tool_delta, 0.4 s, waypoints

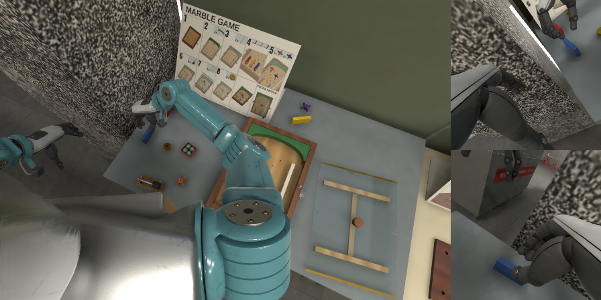R -267 731 401, -16 96 -21, -93 -7 37, 22, tips 15 28 125, 21 65 125, 4 66 125. L -474 681 292, 0 100 0, -24 0 -97, 96, tips 15 12 123, 21 -106 124, 4 -106 125. Base. Camera 808, 1 92 40, 100 -1 0

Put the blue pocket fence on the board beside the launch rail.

R495509508499499500501t500500500i500500500 L500500500 B500500500
